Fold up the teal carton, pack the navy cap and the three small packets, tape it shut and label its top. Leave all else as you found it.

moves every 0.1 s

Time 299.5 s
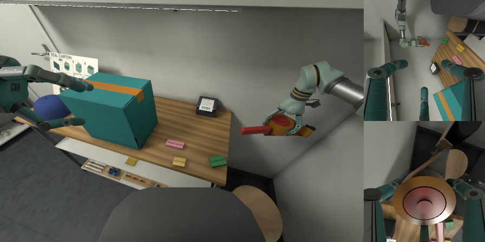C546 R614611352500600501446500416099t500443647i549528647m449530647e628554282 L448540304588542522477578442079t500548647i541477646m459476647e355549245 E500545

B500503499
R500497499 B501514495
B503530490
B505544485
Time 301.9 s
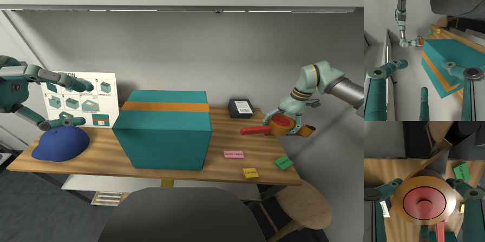C546 R615611352500600501446500416099t500443647i549528647m449530647e627554282 L448540304588542522477578442079t500548647i541477646m459476647e353549247 E500545

B514546482
B511538485
B508530489
B506520492
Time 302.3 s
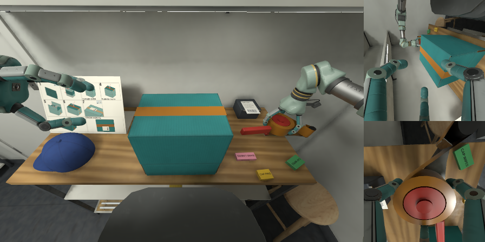C546 R615611352500600500446500416099t500443647i549528647m449530647e630554282 L448540304588542522477578442079t500548647i541477646m459476647e356549245 E500545

B503510496
hold
hold
hold
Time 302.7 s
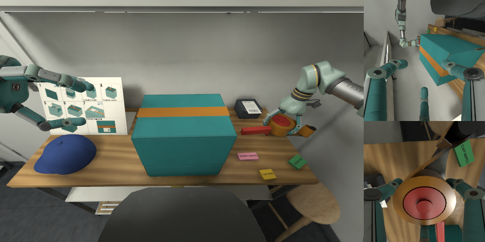C546 R615611352500600501446500416099t500443647i549528647m449530647e629554282 L448540304588542522477578442079t500548647i541477646m459476647e355549245 E500545

hold
hold
R498499503
R499503508
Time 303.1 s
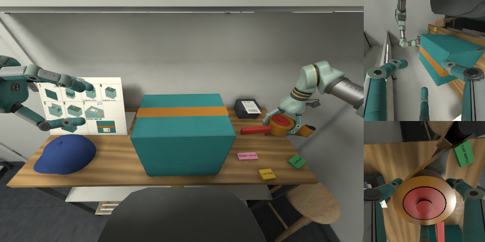C546 R614611352500600500446500416099t500443647i549528647m449530647e628554283 L448540304588542522477578442079t500548647i541477646m459476647e355549245 E500545

R499511518
R498517527
R496522533
R496526534
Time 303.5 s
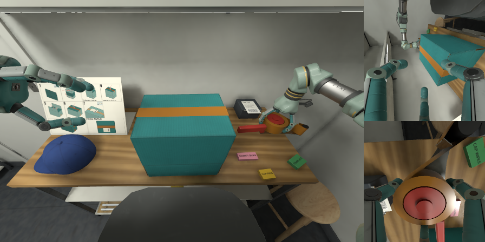C545 R614616360500600500446500416099t500443647i549528647m449530647e623556289 L448540304588542522477578442079t500548647i541477646m459476647e355549245 E500545

R496528529
R497529521
R498528512
R499526505
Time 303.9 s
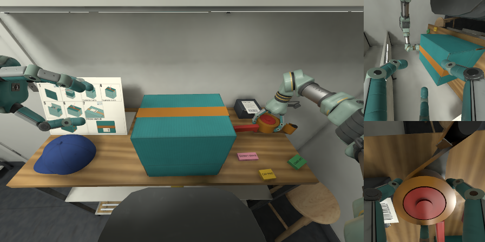C546 R613624367500600500446500416099t500443647i549528647m449530647e615561297 L448540304588542522477578442079t500548647i541477646m459476647e355549245 E500545

R500520501500500500500
R500514499
hold
R499502499
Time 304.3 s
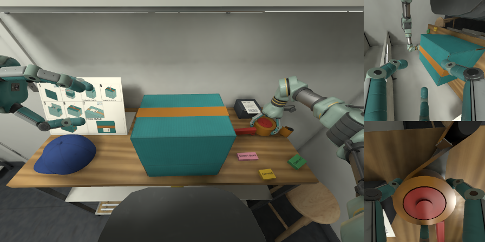C546 R613632368500600500446500416099t500443647i549528647m449530647e613565298 L448540304588542522477578442079t500548647i541477646m459476647e355549245 E500545

hold
hold
R500497498
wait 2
R500498498
R500500499
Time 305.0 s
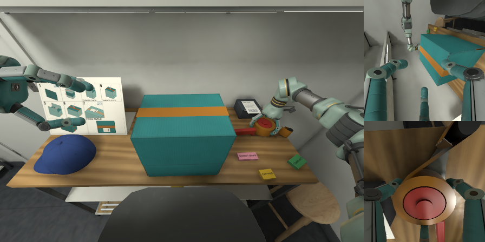C546 R613632368500600500446500416099t500443647i549528647m449530647e613565298 L448540304588542522477578442079t500548647i541477646m459476647e355549245 E500545

R500501499
R499502499
R499502498
R499502498
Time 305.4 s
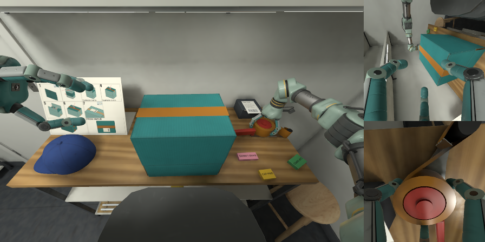C546 R613634369500600500446500416099t500443647i549528647m449530647e613566298 L448540304588542522477578442079t500548647i541477646m459476647e355549245 E500545

R500502498
R500502498
hold
R500497499
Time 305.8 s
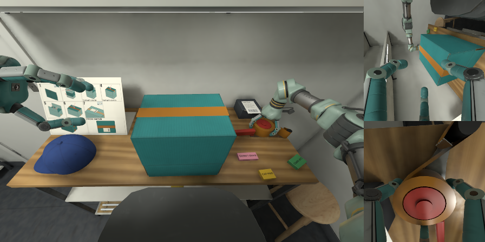C545 R613634369500600500446500416099t500442647i549528647m449529647e613566299 L448540304588542522477578442079t500548647i541477646m459476647e355549245 E500545

hold
hold
hold
hold
R500498498
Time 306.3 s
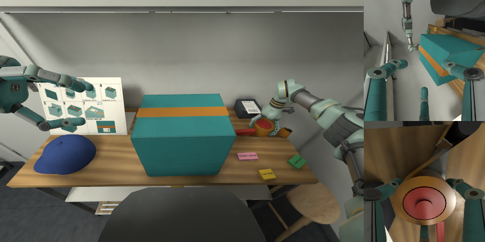C546 R613634369500600500446500416099t500442647i549528647m449530647e613566298 L448540304588542522477578442079t500548647i541477646m459476647e355549245 E500545

R500499498t500533495i460477489m542473489
Rt500514500i482490499m518488499
R500500498t500499500i501500500m500501500
Rt500498500i502501500m499501500
Rt500498500i503501500m498502500
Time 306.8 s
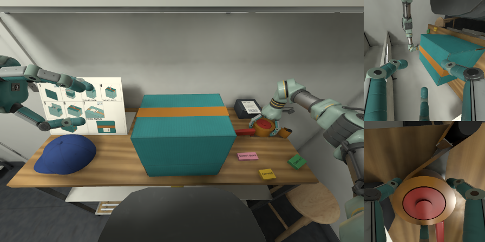C546 R613634369500600500446500416103t500440647i550529647m447530647e613566298 L448540304588542522477578442079t500548647i541477646m459476647e355549245 E500545

Rt500498500i502501500m498501500
Rt500498500m498501500
Rt500497500i502501500m499501500
Rt500497500i503502500m499501500
Rt500497500i504502500
Rm499501500
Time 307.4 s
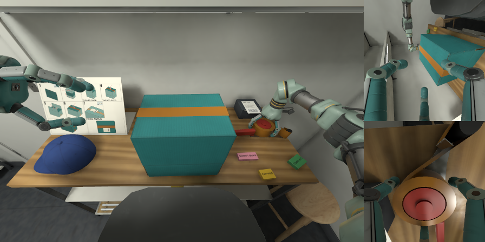C546 R613635369500600500446500416113t500435647i556532647m444532647e613566298 L448540304588542522477578442079t500548647i541477646m459476647e355549245 E500545

hold
Rt500498500i502501500m498501500
Rt500497500i503502500m497502500
Rt500498500
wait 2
R500496498
R500491498t500499500
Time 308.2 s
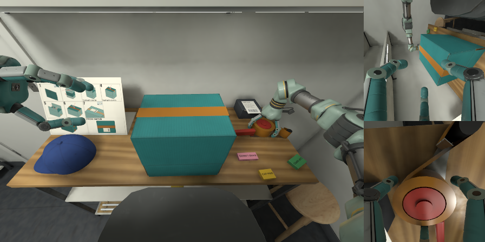C546 R613634369500600500446500416120t500432647i559534647m441534647e613566298 L448540304588542522477578442079t500548647i541477646m459476647e355549245 E500545

R500482498
R500473498t500500499
R500464493t500501500
R500459485t500502500i499499499m500500499
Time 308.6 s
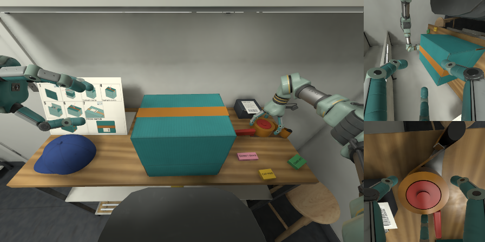C546 R613626368500600500446500416120t500432647i559534647m441534647e615562297 L448540304588542522477578442079t500548647i541477646m459476647e355549245 E500545

R500456475t500506501i494497501m505497501
R501457467t500501500i499500500m500500499
R500463467t500503501i495497501m505497501
R500472473t500511501i485491501m515491501
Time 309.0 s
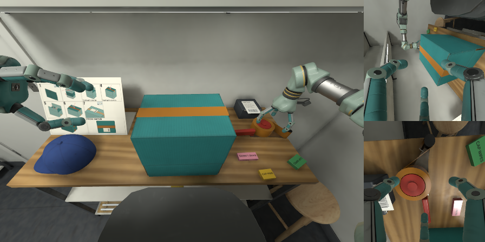C545 R613614359500600501446500416110t500436647i554531648m445532647e623555290 L448540304588542522477578442079t500548647i541477646m459476647e355549245 E500545

R500483483t500501500i498498500m503498500
R500491491t500496499i506503499m495503499
hold
hold
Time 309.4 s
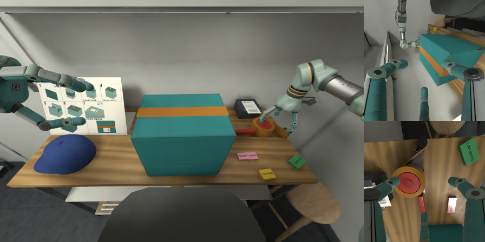C545 R613611356500600500446500416112t500435647i555532647m445532647e626553286 L448540304588542522477578442079t500548647i541477646m459476647e355549245 E500545

hold
hold
R498499498500499501500 L500501500503502500500
R495498497501498503500t500502500 L500505502508504500500t500499500
R491498495501495507500t500506500i495497500m505497500 L501512505515507501500
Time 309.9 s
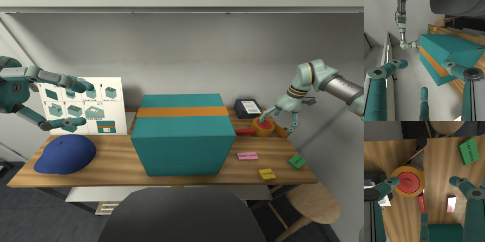C545 R613611356499600500446499416114t500435647i556532647m444533647e626554286 L448541305588542521476580445079t500548647i541477646m459476647e355549245 E500545

R486497493502493511500t500503500i498499500m502499500 L501517507523510501500i499500500m501501500
R481497490503490515500t500507501i491495501m508495501 L501522509528513502500t500495499i494504499m506504499
R477497489503488518500t500518499i478487499m522487499 L501524511532515502500t500498500i498501500m502501500
R475496488504486520500t500499500i498499500m502499500 L501526512533515502500t500493499i492505499m508505499
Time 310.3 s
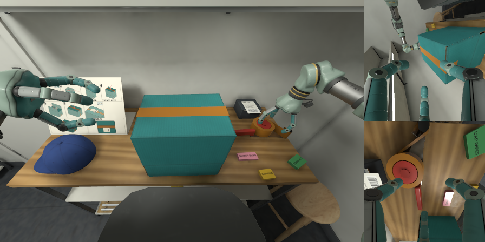C545 R608610354488599502453496412099t500442647i550529647m450529647e628555283 L448546307590538521470590467072t500544646i538478646m462478646e355551244 E500545

R473496487504485521500t500509499i486492498m514492498 L501526513534515501500t500500501i501499500m500499500
R473496487505485522500t500494499i508505499m492505499 L501526513534515501500t500501500
R472497487505486522500t500498499i505503499m495503499 L501526512535514501500t500502500i502498501m498498501
R473497487506486522500t500499500i505503500m495503500 L501527512535513501500
